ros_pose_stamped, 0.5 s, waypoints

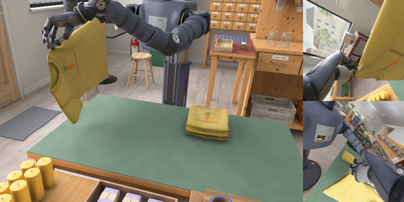R 402 -108 447, -9 21 -97, -36 91 23, 0, tips 15 51 120, 27 51 124, 3 56 126, -13 50 122, -27 52 109. L 757 33 374, 51 -4 -86, -36 90 -26, 0, tips 12 -48 121, 22 -53 125, 3 -57 126, -13 -50 122, -27 -51 109. Base. Camera 1229 832 583, -72 -55 -43, -62 78 3
right_pose: {position: {x: 0.4022, y: -0.1081, z: 0.4465}, orientation: {x: 0.186, y: -0.976, z: -0.113, w: 0.022}}
right_gripper: {position: 0.0000}
right_thumb: {thumb_x: 0.0146, thumb_y: 0.0509, thumb_z: 0.1199}
right_index: {index_x: 0.0267, index_y: 0.0510, index_z: 0.1240}
right_middle: {middle_x: 0.0029, middle_y: 0.0563, middle_z: 0.1255}
right_ring: {ring_x: -0.0128, ring_y: 0.0496, ring_z: 0.1222}
right_little: {little_x: -0.0273, little_y: 0.0515, little_z: 0.1094}
left_pose: {position: {x: 0.7573, y: 0.0335, z: 0.3741}, orientation: {x: -0.212, y: 0.940, z: -0.078, w: 0.256}}
left_gripper: {position: 0.0000}
left_thumb: {thumb_x: 0.0121, thumb_y: -0.0477, thumb_z: 0.1208}
left_index: {index_x: 0.0222, index_y: -0.0535, index_z: 0.1248}
left_middle: {middle_x: 0.0031, middle_y: -0.0570, middle_z: 0.1258}
left_ring: {ring_x: -0.0127, ring_y: -0.0500, ring_z: 0.1216}
left_little: {little_x: -0.0271, little_y: -0.0512, little_z: 0.1089}
base: {forward: 0.0000, left: 0.0000, turn_left: 0.000}

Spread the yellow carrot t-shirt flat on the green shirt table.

right_pose: {position: {x: 0.4178, y: -0.1490, z: 0.4491}, orientation: {x: 0.186, y: -0.975, z: -0.121, w: 0.024}}
right_thumb: {thumb_x: 0.0195, thumb_y: 0.0727, thumb_z: 0.1069}
right_index: {index_x: 0.0202, index_y: 0.0383, index_z: 0.1179}
right_middle: {middle_x: 0.0045, middle_y: 0.0454, middle_z: 0.1208}
right_ring: {ring_x: -0.0127, ring_y: 0.0500, ring_z: 0.1220}
right_little: {little_x: -0.0272, little_y: 0.0515, little_z: 0.1094}
left_pose: {position: {x: 0.7735, y: -0.0072, z: 0.3774}, orientation: {x: -0.214, y: 0.935, z: -0.077, w: 0.271}}
left_thumb: {thumb_x: 0.0193, thumb_y: -0.0724, thumb_z: 0.1067}
left_index: {index_x: 0.0194, index_y: -0.0366, index_z: 0.1168}
left_middle: {middle_x: 0.0045, middle_y: -0.0458, middle_z: 0.1204}
left_ring: {ring_x: -0.0127, ring_y: -0.0506, ring_z: 0.1216}
left_little: {little_x: -0.0270, little_y: -0.0512, little_z: 0.1089}
